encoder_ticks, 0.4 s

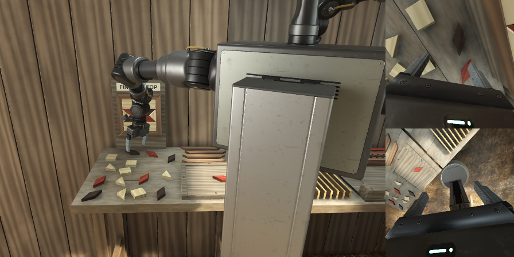R joints 131 0 -88 121 -68 36 -142, 317 13 453, 0 0 -100, 0 -100 0, 110. L joints 72 78 -111 68 -48 -1 -17, 352 757 68, 4 21 -98, 98 -19 0, 95. Torso joints 863. Base. Camera -673 -91 654, 83 43 -35, 46 -89 2
3539,2052,1049,3421,1276,2453,436,110,2863,2940,780,2822,1502,2033,1857,95,863,0,0,2048

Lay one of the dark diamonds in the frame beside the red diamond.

3539,2053,1050,3423,1276,2453,438,110,2807,2888,764,2640,1570,2151,1750,95,863,0,0,2048
